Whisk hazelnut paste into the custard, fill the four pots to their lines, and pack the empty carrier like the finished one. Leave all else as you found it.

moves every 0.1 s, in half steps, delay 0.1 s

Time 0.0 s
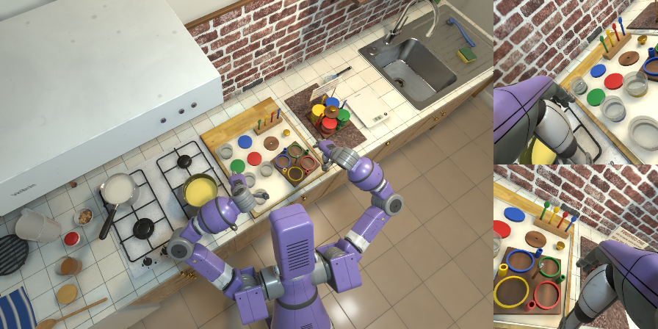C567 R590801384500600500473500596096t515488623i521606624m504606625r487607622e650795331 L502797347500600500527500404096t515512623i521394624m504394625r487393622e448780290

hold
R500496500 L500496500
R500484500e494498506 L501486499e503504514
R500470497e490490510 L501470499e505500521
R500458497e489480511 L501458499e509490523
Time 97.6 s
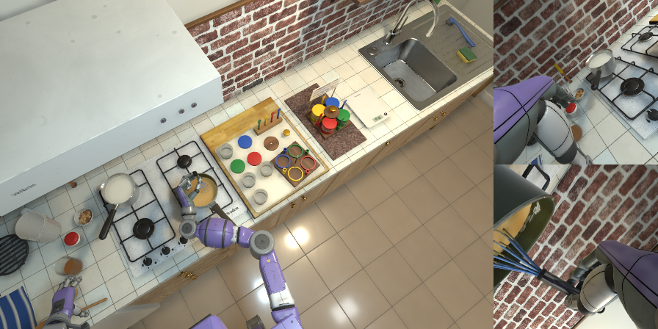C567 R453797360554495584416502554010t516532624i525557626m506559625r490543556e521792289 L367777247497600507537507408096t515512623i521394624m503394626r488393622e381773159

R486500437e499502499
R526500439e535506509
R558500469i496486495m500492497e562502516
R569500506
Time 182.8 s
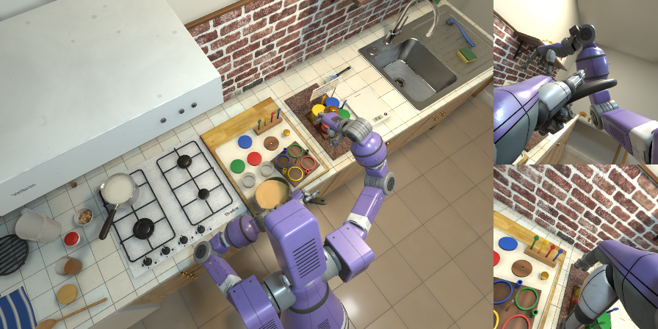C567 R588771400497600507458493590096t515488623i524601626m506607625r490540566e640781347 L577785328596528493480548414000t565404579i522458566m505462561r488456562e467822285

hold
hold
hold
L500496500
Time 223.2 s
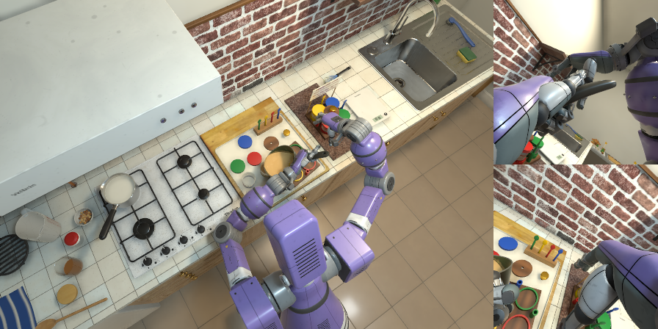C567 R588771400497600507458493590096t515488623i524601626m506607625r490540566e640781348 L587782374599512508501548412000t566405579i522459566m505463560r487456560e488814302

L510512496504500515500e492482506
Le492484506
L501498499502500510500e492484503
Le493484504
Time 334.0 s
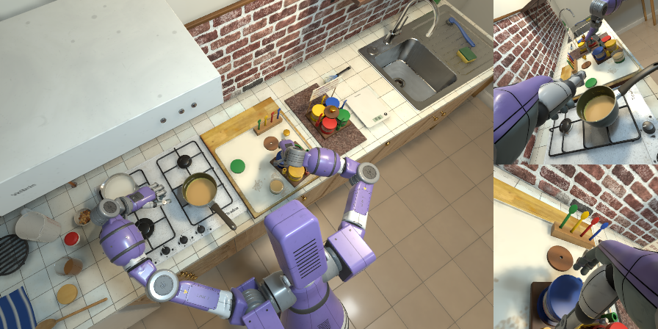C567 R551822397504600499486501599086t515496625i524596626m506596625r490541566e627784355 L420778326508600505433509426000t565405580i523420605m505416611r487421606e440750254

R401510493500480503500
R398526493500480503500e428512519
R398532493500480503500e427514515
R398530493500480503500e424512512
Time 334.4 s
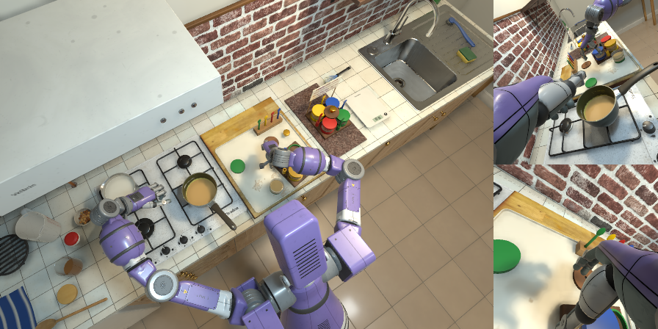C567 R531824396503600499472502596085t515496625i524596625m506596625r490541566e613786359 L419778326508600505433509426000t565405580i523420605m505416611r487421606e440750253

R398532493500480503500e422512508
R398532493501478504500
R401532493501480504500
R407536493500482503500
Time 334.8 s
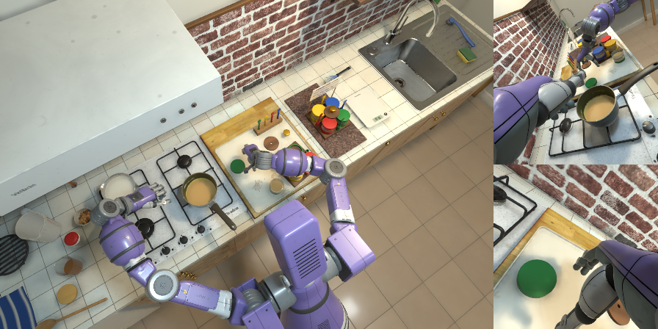C567 R509831394501600499458501591085t515496625i524596625m506596625r490541566e597788361 L419778326508600505433509426000t565405580i523420605m505416611r487421606e440750254

R438540495500488503500
R466544498501492501500
R489528500
hold
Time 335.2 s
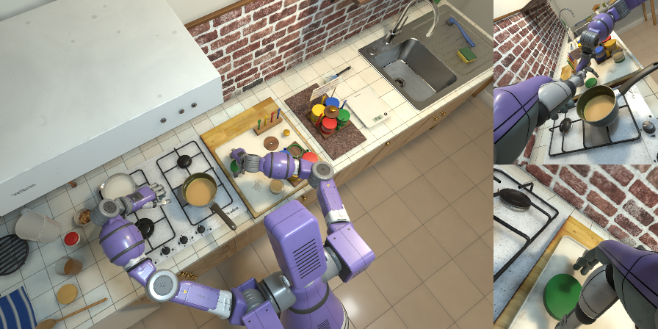C567 R498839393501600500451501587085t515496625i524596625m506596625r490541566e585793360 L419778326508600505433509426000t565405580i523420605m505416611r487421606e440750254

R500500500
hold
hold
R501504501
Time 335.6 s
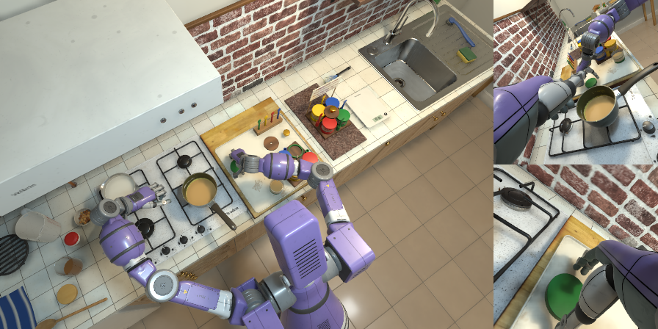C567 R497839393500600500451500587085t515496625i524596625m506596625r490541566e585794360 L419778326508600505433509426000t565405580i523420605m505416611r487421606e440750254

R500510500500500503500
R500512500
R500512500
R499510501
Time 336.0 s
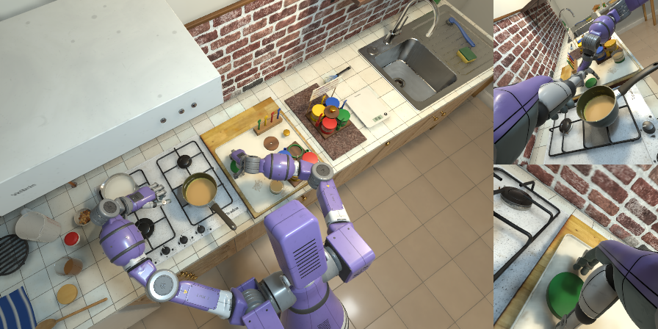C567 R497841393499600500451500587085t515496625i524596625m506596625r490541566e585795360 L419778326508600505433509426000t565405580i523420605m505416611r487421606e440750254

R500510500
R500508500
R500508500
R500506500
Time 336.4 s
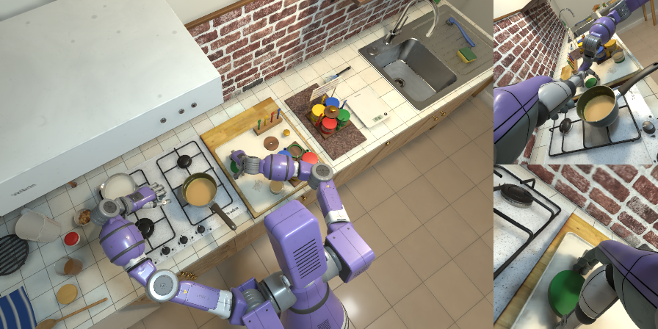C567 R497843394499600500451500587085t515496625i524596625m506596625r490541566e585796359 L419778326508600505433509426000t565405580i523420605m505416611r487421606e440750254

R500506500m500501500
R500500500
hold
hold
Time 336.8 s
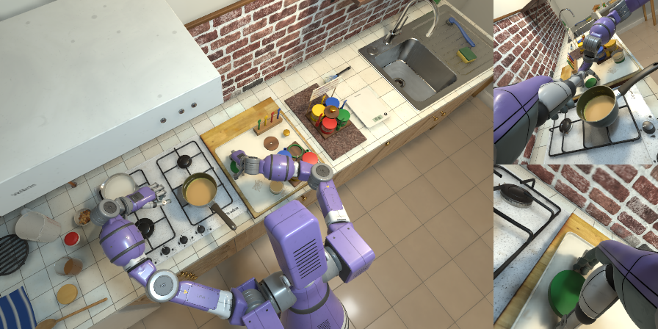C567 R497843394499600500451499587085t515496625i524596625m506597625r490541566e585796359 L419778326508600505433509426000t565405580i523420605m505416611r487421606e440750254

hold
hold
hold
Rt500501500i500498500m500497500
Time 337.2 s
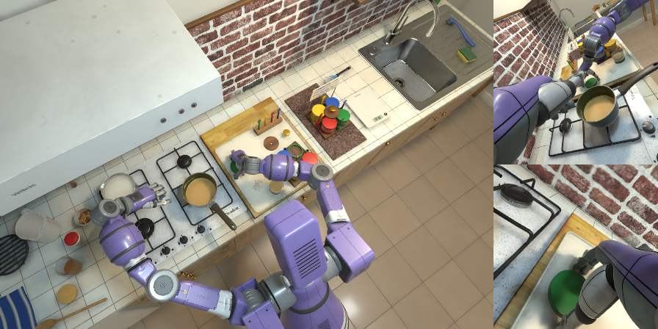C567 R497843394499600500451499587085t515496625i524596625m506597625r490541566e585796359 L419778326508600505433509426000t565405580i523420605m505416611r487421606e440750254

Rt500506500i500492500m500491500
Rt500510500i500488500m500488500
Rt500509499i500489500m500488500
Rt500509499i500496500m500495500
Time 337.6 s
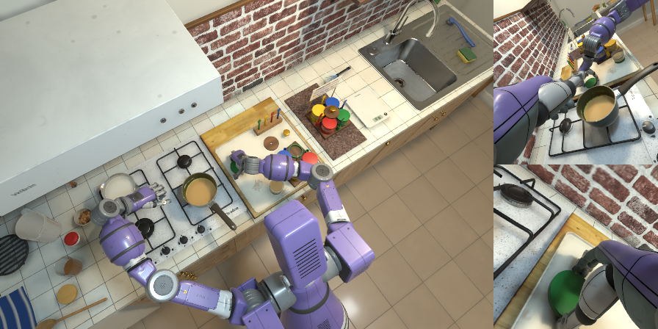C567 R497843394499600500451499587071t515502625i524588625m506589625r490541566e585796359 L419778326508600505433509426000t565405580i523420605m505416611r487421606e440750254

Rt501506501i499497500
Rt502526500i498488500m500489499r500500498
Rt503543494i498479498m499480496r500500497
Rt503548491i498476498m499477495
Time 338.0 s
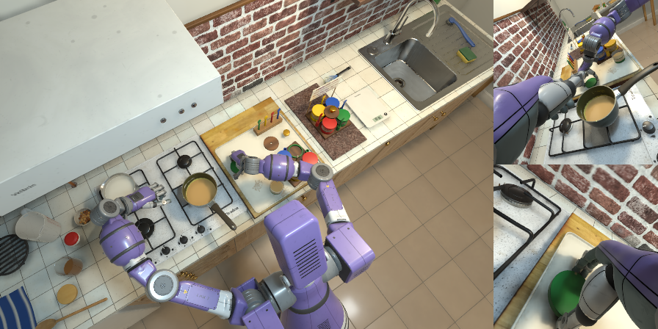C567 R497843394499600500451499587068t515504625i524587626m506588625r490541565e585796359 L419778326508600505433509426000t565405580i523420605m505416611r487421606e440750254

Rt503548489i498474496m499476494r500500497
Rm500475494r500500497
hold
Rr500500497
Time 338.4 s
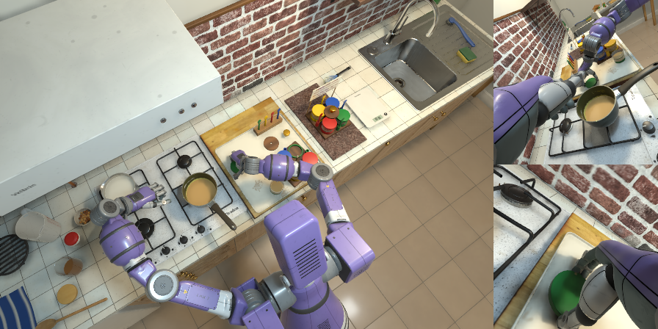C567 R497843394499600500451500587067t515505625i524586625m506587625r490541561e585796359 L419778326508600505433509426000t565405580i523420605m505416611r487421606e440750254

R501498499
R506480497500496500500
R514460491500492500500i498475497m500476495r500501497
R535454478500482500500
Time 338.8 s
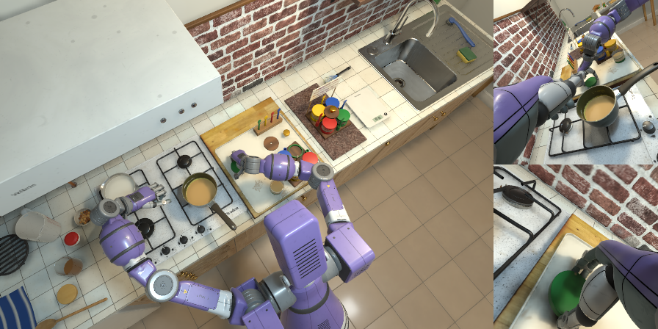C567 R498840393499600500449499586067t515505625i524586625m506587625r490541559e586795359 L419778326508600505433509426000t565405580i523420605m505416611r487421606e440750254

R557462464499472499500
R573466457500466497500t503548489r500501499
R576466454500466500500
R573468454500464500500e593478490
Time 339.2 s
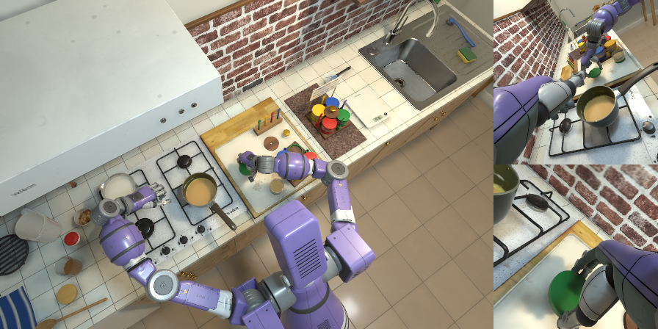C567 R510832386500600501433499574067t515505625i525586625m506587625r490542556e600792360 L420778326508600505433509426000t565405580i523420605m505416611r487421606e440750254

R573468454499464499500
R574466452499464499500
R574468452499464499500
R573466454499464499500
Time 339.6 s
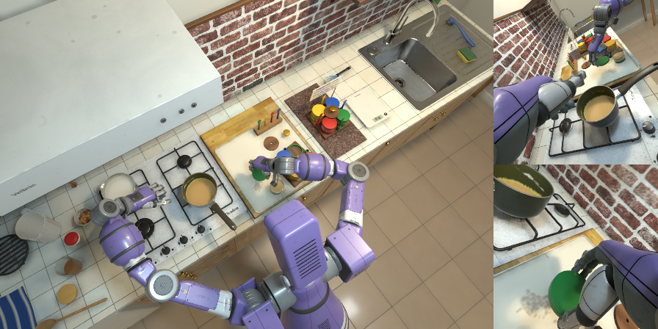C567 R525826376500600501417499555067t514505625i525586625m506587625r490543556e618788357 L419778326508600505433509426000t565405580i523420605m505416611r487421606e440750253

R574468452499464499500
R569486455499466499500
R562506460499468499500
R541526475497480500500
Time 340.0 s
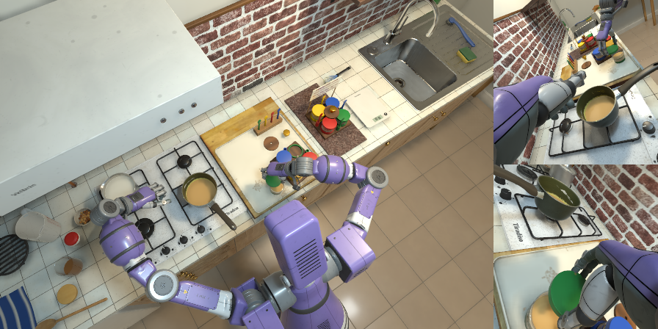C567 R540821366501600501406500533067t514505625i525586625m506587625r490543556e635785351 L420778326508600505433509426000t565405580i523420605m505416611r487421606e440750253

R520540488497490500500
R506530497
R500512500500500500500
hold
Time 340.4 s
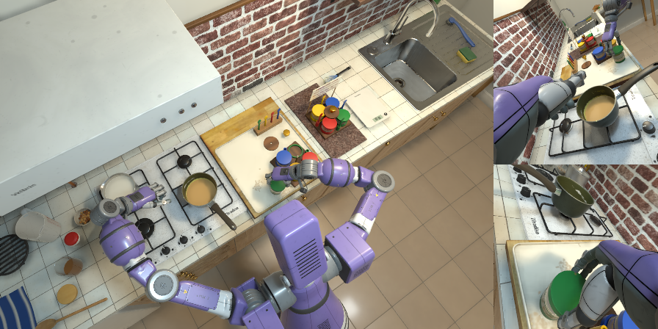C567 R544827364500600500403500526067t514505625i525586625m506587625r490543556e641786346 L419778326508600505433509426000t565405580i523420605m505416611r487421606e440750253

hold
R504502496503500508500
R507502493504500518500
R510502493506500523500
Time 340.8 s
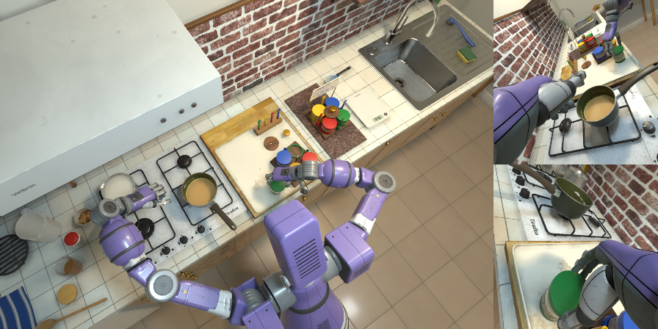C567 R544827363496600501404496526067t514505625i525586625m506587625r490543556e642786345 L419778327508600505433509426000t565405580i523420605m505416611r487421606e440750253

R510502496506500523500
R506504500503500514500
R500506500
R496506501
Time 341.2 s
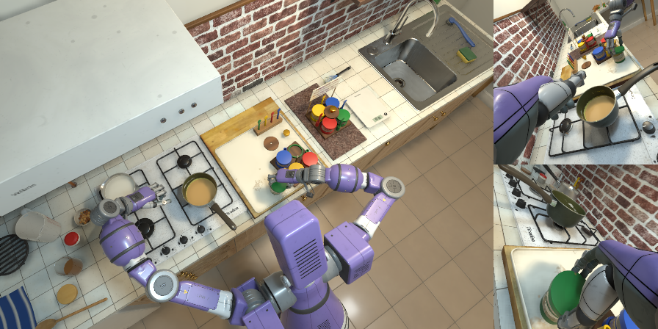C567 R545828363484599504405483526067t514505625i525586625m506587625r490543556e649785339 L420778326508600505433509426000t565405580i523420605m505416611r487421606e440750253

R493504502
R492502503500502497500
R492502503498500493500
R492504503496500487500
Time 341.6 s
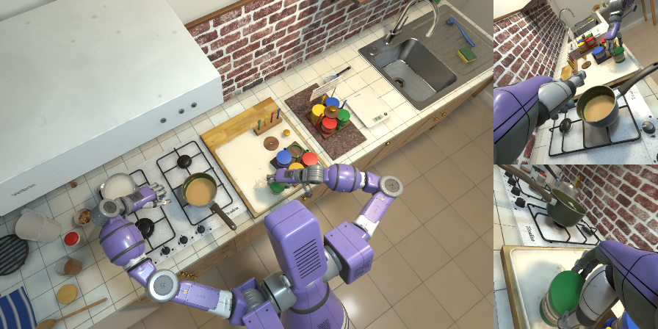C567 R544829363485599504405484526067t514505625i525586625m506587625r490543556e648786340 L420778326508600505433509426000t565405580i523420605m505416611r487421606e440750253

R493506502494500483500
R493506502496500482500
R494506500497500483500
R497504500497500489500
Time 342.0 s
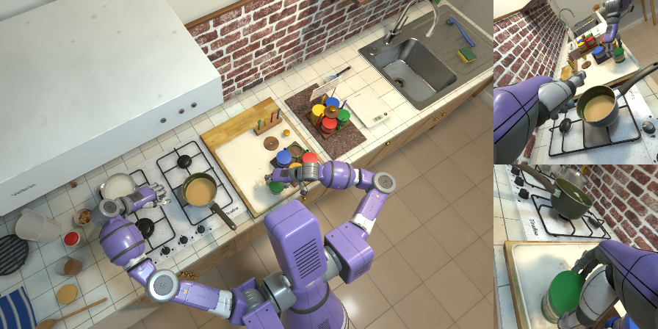C567 R543830363498600501404498527067t514505625i525586625m506587625r490543556e641787346 L419778326508600505433509426000t565405580i523420605m505416611r487421606e440750253

hold
R500500500
hold
Rt504537494i498481498m500482496
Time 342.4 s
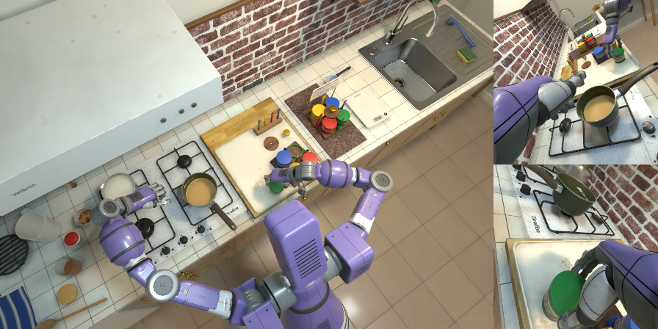C567 R543830363500600500404500527067t514505625i525586625m506587625r490543556e640787347 L420778326508600505433509426000t565405580i523420605m505416611r487421606e440750253

Rt501513500i499494500m500494499
Rt500499500i500501500m500501500
hold
Rt500499500i500502500m500502500
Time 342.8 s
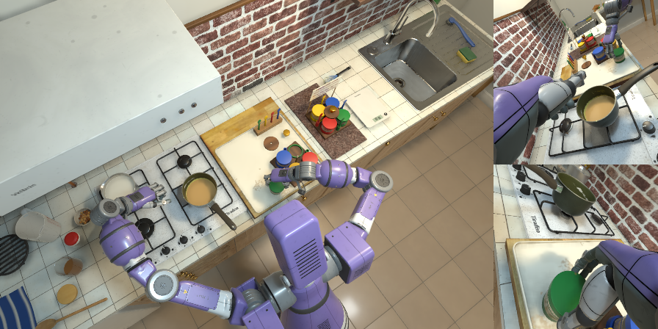C567 R543830363500600500404500527070t514502625i524587625m506588625r490543556e640787347 L419778326508600505433509426000t565405580i523420605m505416611r487421606e440750253

Rt500499500i500502500m500502500
Rt500496500i500507500m500507500r500499502
Rt501492500i500510500m500509500r500499505
Rt501494500r500498506
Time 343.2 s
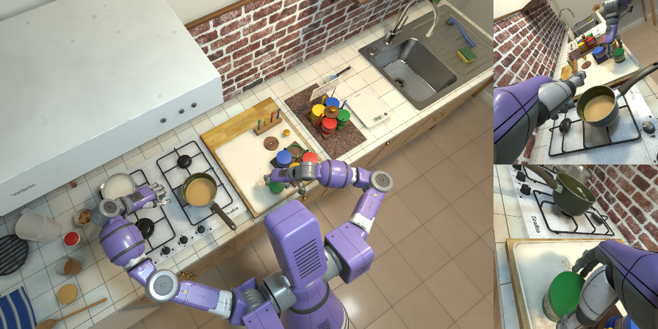C567 R543830363500600500404500527078t514499625i525592626m506593625r490542557e640787347 L419778326508600505433509426000t565405580i523420605m505416611r487421606e440750253

Rt501498500i499504500r500498506
Rr500499505
Rr500500504
hold
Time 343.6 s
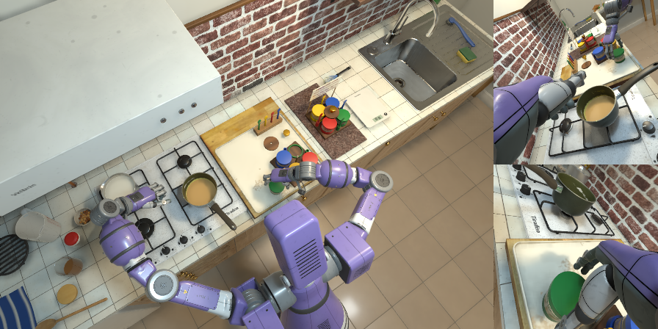C567 R543830363500600500404500527088t515495625i524598626m506598625r490540564e640787347 L419778326508600505433509426000t565405580i523420605m505416611r487421606e440750253

hold
R500474500e500484503
R506450497500500497500
R528456491497500486500
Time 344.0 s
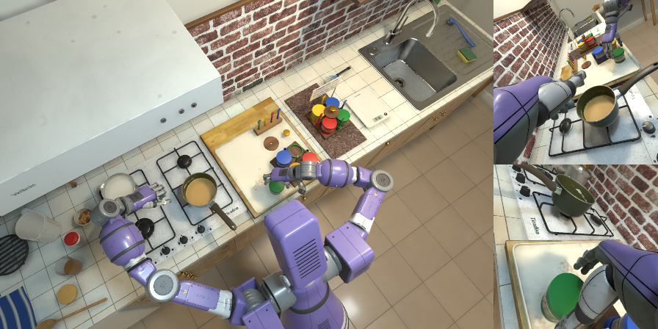C567 R543827363500600500404500527088t515496625i524598626m506598625r490540566e640786347 L419778326508600505433509426000t565405580i523420605m505416611r487421606e440750253

R549480487493500473500
R552498487491500472500
R541506490494500477500
R524506493496500487500
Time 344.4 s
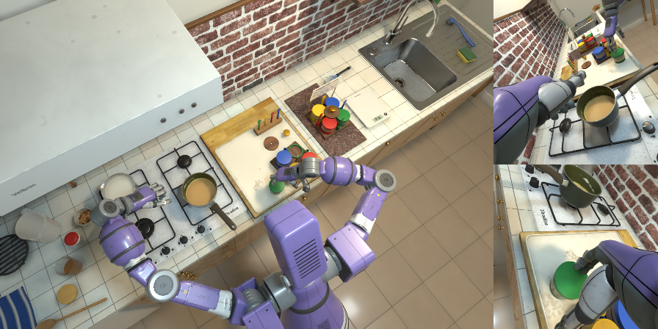C567 R553823361516599496405517526088t515495625i524598626m506598625r490540566e641783347 L419778326508600505433509426000t565405580i523420605m505416611r487421606e440750254

R510504498
hold
hold
hold
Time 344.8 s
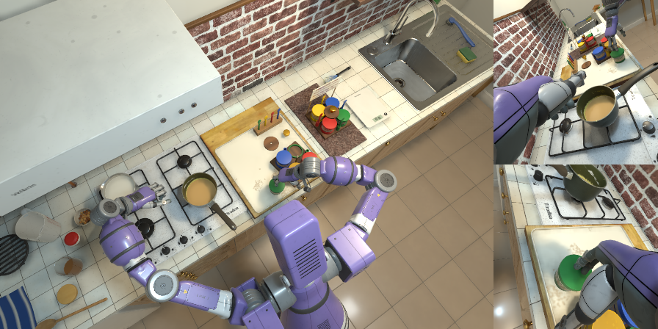C567 R555824360520598494406521526088t515495625i524598626m506598625r490540566e641782346 L419778326508600505433509426000t565405580i523420605m505416611r487421606e440750254

R500504500
R500508500
R500510500
R500510500
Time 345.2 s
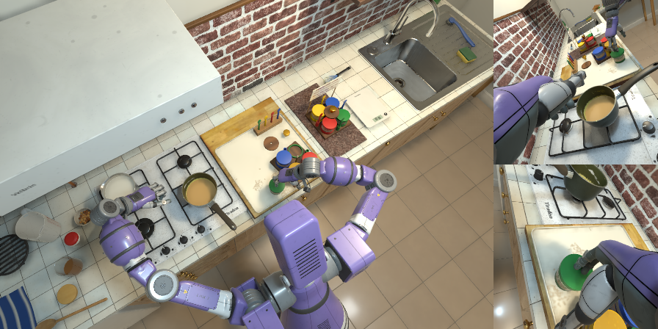C567 R555825360520598494406521526088t515495625i524598626m506598625r490540566e641783346 L419778326508600505433509426000t565405580i523420605m505416611r487421606e440750254

R500510500
R500512500
R501514501
R503518500500500497500m500502501
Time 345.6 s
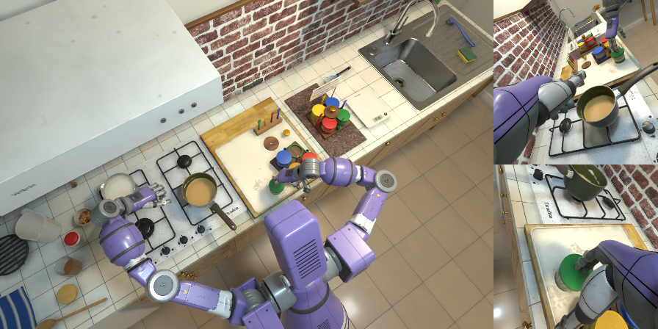C567 R555826360519598495405519526087t515495625i524598626m506597625r490540566e642783346 L420778326508600505433509426000t565405580i523420605m505416611r487421606e440750254

R503522500
R503524500m500503501
R504526501m500504501
R504530501i500502499m500505501
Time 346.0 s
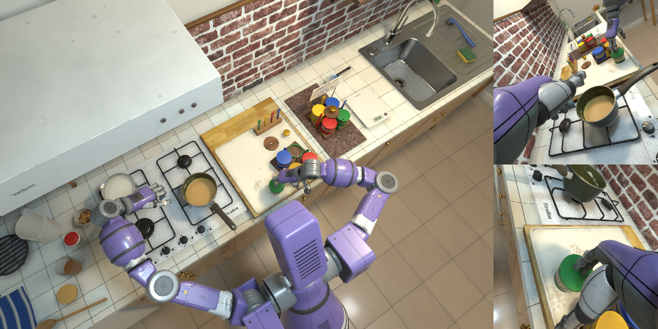C567 R555826360516599496405517526086t515496625i524597626m506596625r490540566e643783345 L420778326508600505433509426000t565405580i523420605m505416611r487421606e440750254

R504534501
R504538501i500503499m500506501
R499500504499500499500m500508501 L499502504
R500500503i499505500
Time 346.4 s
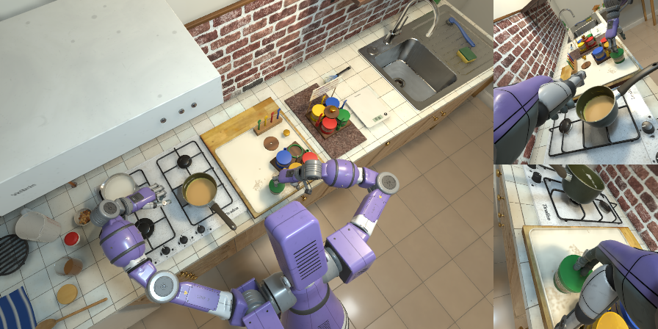C567 R554827360514599497405514526085t515496625i524596625m507594625r490540566e643784345 L420778326508600505433509426000t565405580i523420605m505416611r487421606e440750254

Ri499502500
Ri500499501m500499500
Ri500498500
Rm500498500
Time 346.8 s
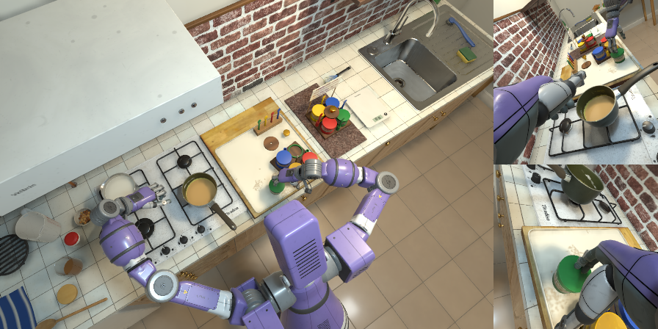C567 R554826361514599497405515526090t515496625i524599625m506601625r490540566e643784345 L419778326508600505433509426000t565405580i523420605m505416611r487421606e440750253

R496502501500500500500m500497500
R483496503500500506500m500497500
R469490506503500511500m500497500
R455488509503500517500m500499500
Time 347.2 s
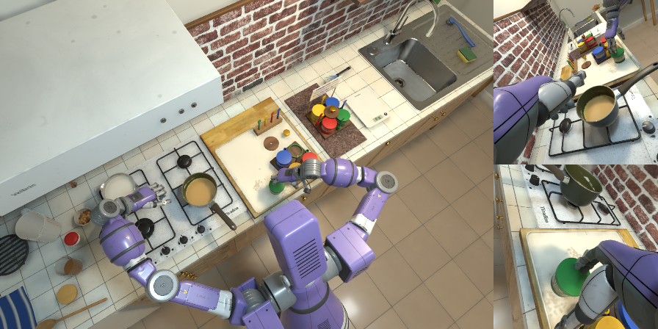C567 R552826361512599497404512526088t515496625i524598625m506599625r490540566e643784345 L420778326508600505433509426000t565405580i523420605m505416611r487421606e440750253

R455496509503500517500
R470514507503500511500m500501500
R486522503502500507500
R496516501
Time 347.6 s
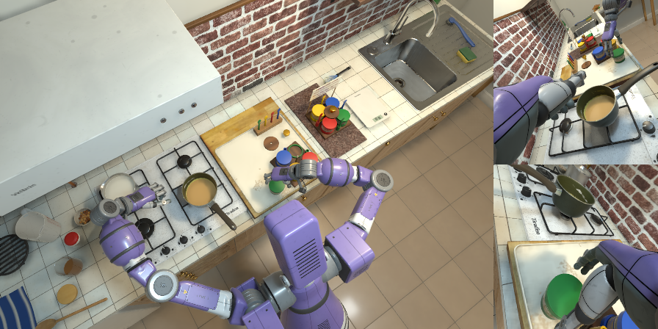C567 R544827363502600500404502526088t515496625i524598625m506598625r490540566e640786347 L419778326508600505433509426000t565405580i523420605m505416611r487421606e440750253

hold
hold
R501508501
R503514503501500501500t500502500i500496500m500497500
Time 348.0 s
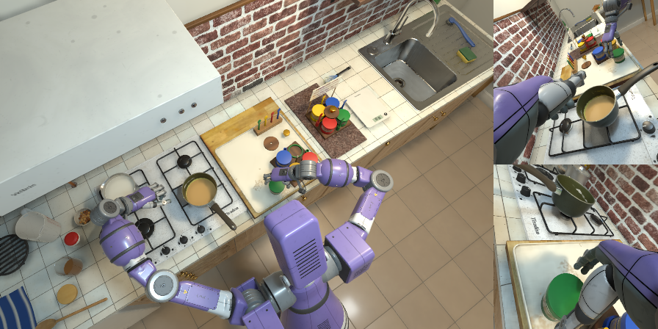C567 R543828363501600500404501526088t515496625i524598625m506598625r490540566e640786347 L419778326508600505433509426000t565405580i523420605m505416611r487421606e440750253

R503518503t500507500i500490500m500492500
R500516500t500511500i500487500m500488500
Rt500510500i500487500m500488500
R500504500t500510499i500500501m500489500
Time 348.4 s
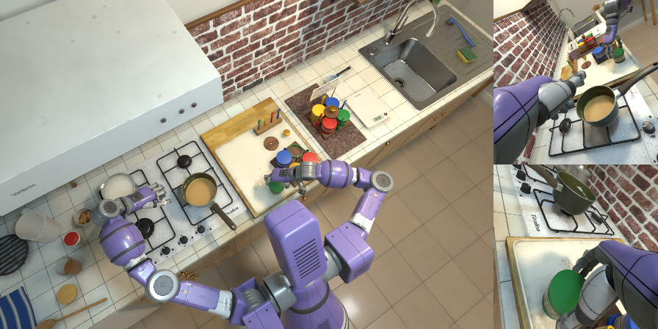C567 R544831364500600500404500526071t515503625i524589625m506590625r490540566e641787346 L419778326508600505433509426000t565405580i523420605m505416611r487421606e440750253

Rt500507501i500495501m500497500
Rt501527499i499487500m500490499r500500498
Rt502543493i498476497m500480496r500500497
Rt503548490i498474497m500477495
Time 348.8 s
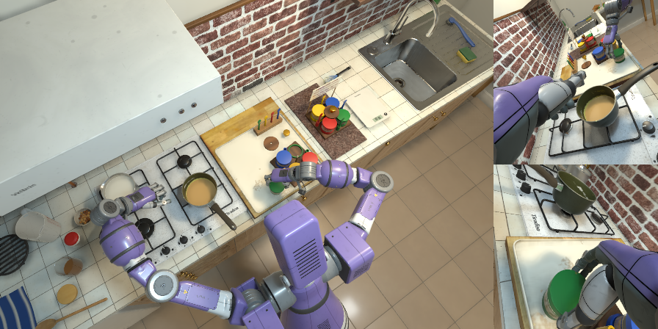C567 R544831364500600500404500526068t515505625i524588626m506588626r490540565e641787346 L419778326508600505433509426000t565405580i523420605m505416611r487421606e440750253

R500498500t503548489i498474497m500477495r500500497
R500476500r500500497
R500450503
R506424511t504547489r500500497
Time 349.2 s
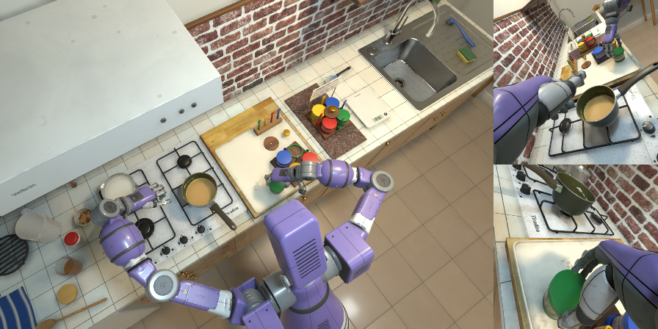C567 R544828364500600500404500527067t515506625i525587626m506588625r490540561e641787347 L419778326508600505433509426000t565405580i523420605m505416611r487421606e440750253

R513410524
R525416546e501470501
R536432566t505547489r500501498e504476499
R546450581e507484496
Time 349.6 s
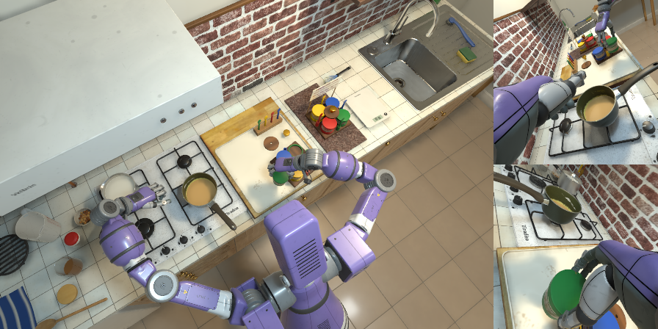C567 R548811371500600500404500526067t515506625i525587626m506588625r490540559e640782347 L419779326508600505433509426000t565405580i523420605m505416611r487421606e440750253

R549466587
R551474591r500501499
R549476590
R549474590
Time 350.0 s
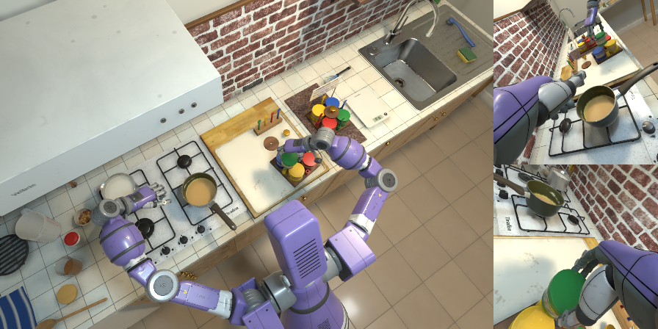C567 R558804389500600500404500526067t516506625i525587626m506587625r490542557e641780347 L420778326508600505433509426000t565405580i523420605m505416611r487421606e440750253

R551482588r500501499
R546510581
R541542573i496474496
R525574546
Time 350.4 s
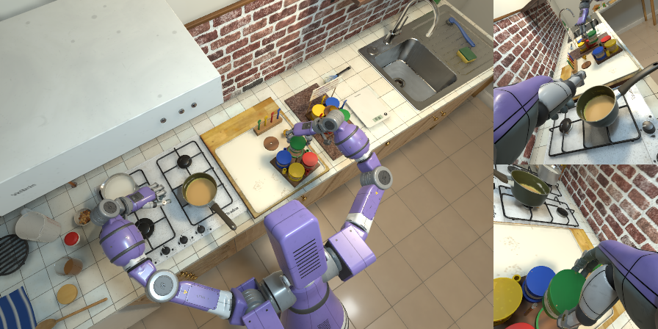C567 R568803407500600500403500526067t516506625i525587626m506587625r490543556e636780350 L419778326508600505433509426000t565405580i523420605m505416611r487421606e440750253

R513588521e508520494
R504580504
R501560499
R499536499
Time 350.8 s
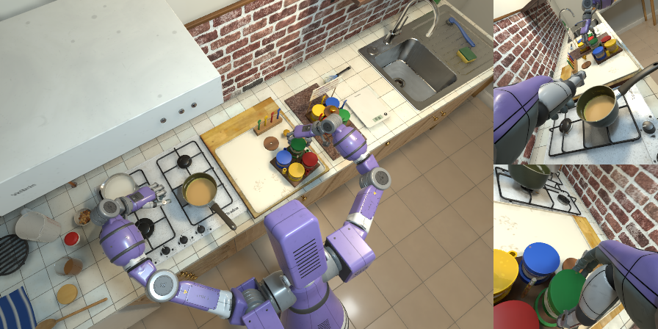C567 R571820411500600500404500526067t516506625i524587625m506587625r490543556e637784350 L420778326508600505433509426000t565405580i523420605m505416611r487421606e440750253

hold
hold
L500500500
hold
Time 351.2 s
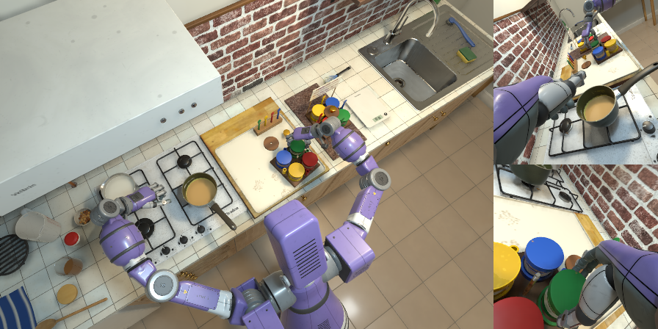C567 R570823411500600500404500526067t516506625i524587625m506587625r490543556e637785349 L419778326508600505433509426000t565405580i523420605m505416611r487421606e440750253

R499502501501500499500
R497504503503500497500
R499508501503500497500
R499510501
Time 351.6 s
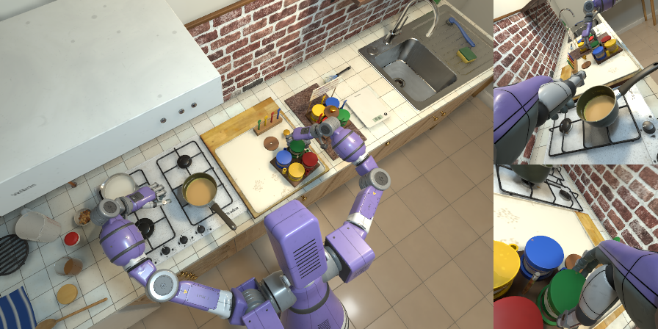C567 R570823412502600501404501526067t516506625i524587625m506587625r490543556e637785349 L419778326508600505433509426000t565405580i523420605m505416611r487421606e440750253

R500510500501500499500
R500510500
R500510500
R500510500
